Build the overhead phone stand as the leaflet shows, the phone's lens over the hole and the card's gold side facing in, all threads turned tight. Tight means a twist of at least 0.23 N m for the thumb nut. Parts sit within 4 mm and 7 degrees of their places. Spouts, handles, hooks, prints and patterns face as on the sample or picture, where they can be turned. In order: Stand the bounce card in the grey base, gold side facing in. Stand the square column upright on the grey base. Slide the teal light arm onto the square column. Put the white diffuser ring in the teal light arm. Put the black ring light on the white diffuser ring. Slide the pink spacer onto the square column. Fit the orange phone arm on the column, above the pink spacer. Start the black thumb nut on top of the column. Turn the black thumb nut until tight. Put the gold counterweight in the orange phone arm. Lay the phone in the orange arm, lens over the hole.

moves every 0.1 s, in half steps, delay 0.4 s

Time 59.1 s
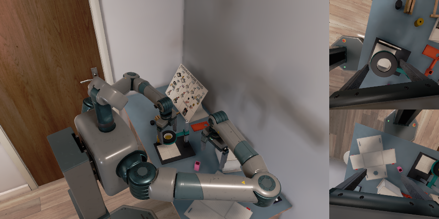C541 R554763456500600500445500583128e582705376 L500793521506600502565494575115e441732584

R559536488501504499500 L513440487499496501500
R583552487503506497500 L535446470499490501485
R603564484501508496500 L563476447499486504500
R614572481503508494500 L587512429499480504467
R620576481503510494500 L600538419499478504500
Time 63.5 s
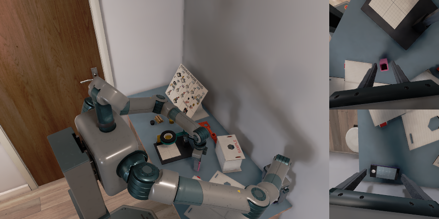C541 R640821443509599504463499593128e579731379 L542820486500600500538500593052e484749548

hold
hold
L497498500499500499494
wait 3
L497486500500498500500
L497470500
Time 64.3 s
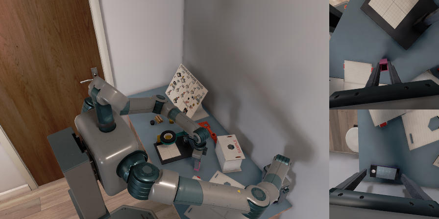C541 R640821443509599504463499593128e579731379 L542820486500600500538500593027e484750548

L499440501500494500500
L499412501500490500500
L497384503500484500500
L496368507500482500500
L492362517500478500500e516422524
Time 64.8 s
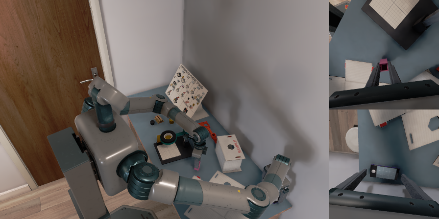C541 R640821443509599504463499593128e579731379 L542818486500600500537500593027e483749548

L486360531500474500500e510400535
L481364548500470500500e496390550
L475372562500468500500e481374562
L468384578500466500500e464392565
L464394591500464500500e450408568
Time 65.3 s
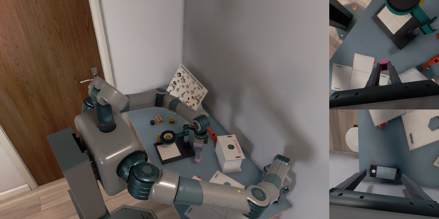C541 R640821443509599504463499593128e579731379 L542795487501600500527500596027e486739551

L460402601500462500500e438426568
Re500502508 L457410606500462500500e427418571
R497496500 L458414611500460500500e421418568
L458418611500460500500
L458434608500462500500
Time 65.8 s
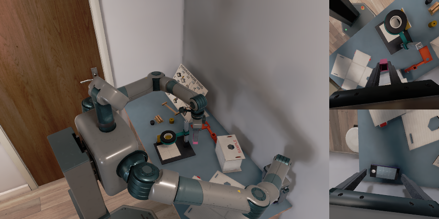C541 R640821443509599504463499593128e579731379 L537772501501600500505500600027e482718563

L460452601500464500500
L469480577500472500500
L479502550500482500500
L487512524
hold
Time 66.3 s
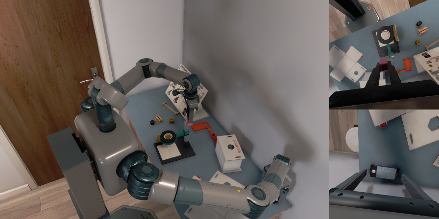C541 R640820443509599504463499593128e579731379 L531758520501600500481500598027e466704576

hold
hold
hold
L500506500
L501514499
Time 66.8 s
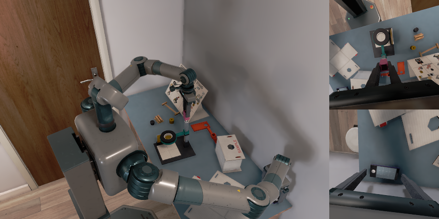C541 R640821443509599504463500593128e579731379 L527756531501600500468500595027e458703581

L501524499
L501532499
L499540499
L497548500
L497558500
L499568501
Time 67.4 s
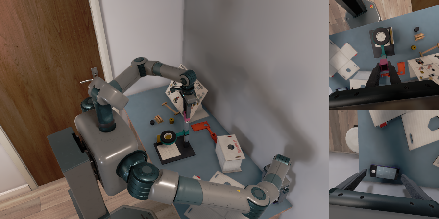C541 R640821443509599504463500593128e579731379 L527759530501600500468500595027e459705580

L500576500
L500576500
L499564501
L499548501501500499500
L497530500
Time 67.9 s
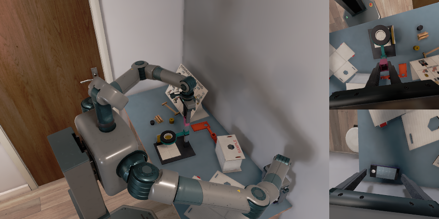C541 R640821443509599504463500593128e579731379 L527770530501600500469500595027e458711580

Le501504499
hold
hold
hold
hold
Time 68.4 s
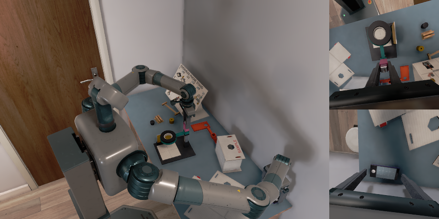C541 R640821443509599504463500593128e579731379 L528781531501600501468500595027e458718580

L497500500500500500521
hold
hold
hold
L497490500
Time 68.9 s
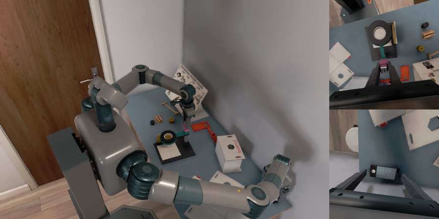C541 R640821443509599504463500593128e579731379 L528781530501600501468500595028e458717580

L497478500
L497452500
L497422500
L501404501500502500500
L506404503500508500500
L517432508500518500500
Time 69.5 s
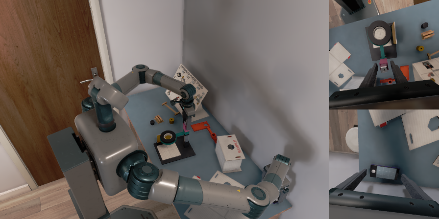C541 R640821443509599504463500593128e579731379 L528780531501600501468500595048e458717580

L531476514500530500500
L543516519499542501500
L551540522500548500500
L552548524500550500503
L552552524501550499500
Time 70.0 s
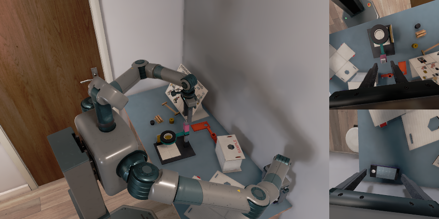C541 R640821443509599504463500593128e579731379 L529764531502600501473500596048e459708580

L552552524501550499500e532522479
L552554524501552499500e534520477
L554554525501552499500
L554554525501552499500
L554554525501550499500
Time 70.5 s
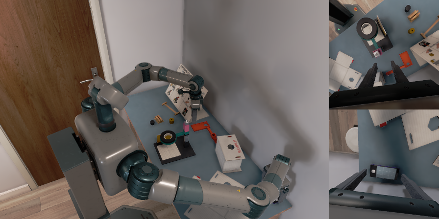C541 R640821443509599504463500593128e579731379 L539772536501600500505500600051e464712577

L554554525501550499503
L552554524501550499500
L552554524501552499500
L554554525501552499500
L554554525501552499500
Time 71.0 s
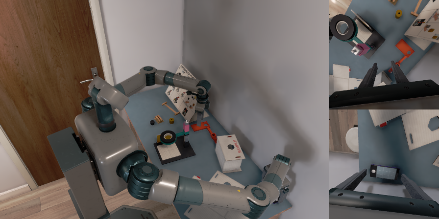C541 R640821443509599504463500593128e579731379 L549782540501600500536500593051e470716573

L554556525501550499500
L552556524501550499500
L551558525501550499500
L552562524501552499500
L550568524501550499500
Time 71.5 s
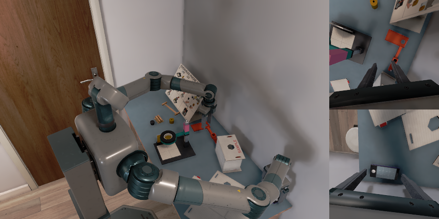C541 R640821443509599504463500593128e579731379 L561794545500600499568500573054e477720566

L548574522501548499500
L538570518501540499500
L527560513501530499500
L514542508
hold
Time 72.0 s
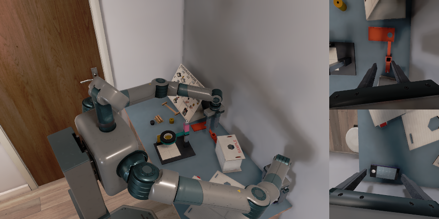C541 R640821443509599504463500593128e579731379 L572807549500600499589501546054e486726556

L499510501
hold
L496498499501500499500
hold
hold
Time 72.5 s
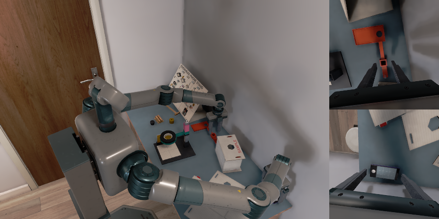C541 R640821443509599504463500593128e579731379 L577817551500600499595500531054e493731546

hold
hold
hold
hold
L494496500
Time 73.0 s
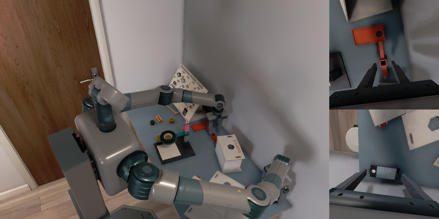C541 R640821443509599504463499593128e579731379 L577817551500600500595500531054e492732547

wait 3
L494508497
L493520496
L493538496500502500500
L493548496
L494548497
L494540497500500500500
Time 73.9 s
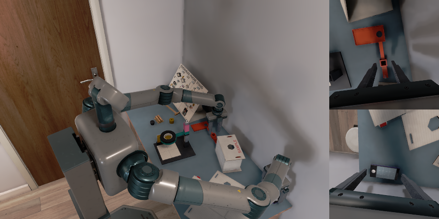C541 R640821443509599504463499593128e579731379 L577817551500600500595500531054e492732547

L496524499
hold
hold
L494500500500500500468
hold
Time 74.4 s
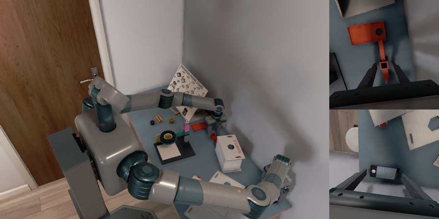C541 R640821443509599504463500593128e579731379 L576825551500600500595500531054e493736544

hold
hold
hold
hold
L497486500500500500490e510488493
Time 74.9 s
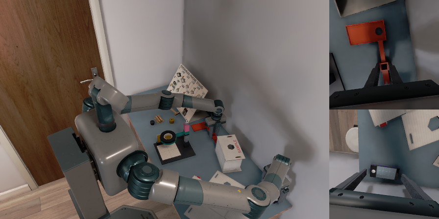C541 R640821443509599504463500593128e579731379 L576827551500600500595500531029e493737542

L497468500500498500500
L496436501500490500500
L490408501500482500500
L479388504500470500500
L465380507500462500500
L448388513499456499500
L436400519499452499500e445452575
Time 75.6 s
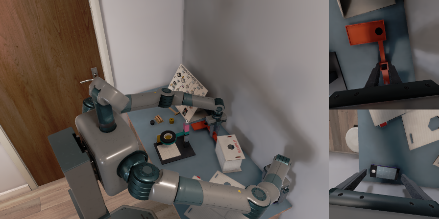C541 R640821443509599504463499593128e579731379 L576824551500600500595500532029e493735544

L425416522497450500500e435458574
L421426520499450501500
L418434518499450501500
L421436512499450501500
L424438506499450501500
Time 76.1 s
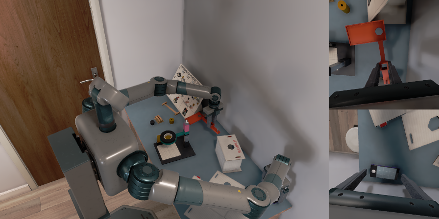C541 R640821443509599504463499593128e579731379 L569801553501600501582499557029e484725559

L425438499497450500500
L428438491499450501500
L431438485500450500500
L435438475499450501500
L438438469499450501500
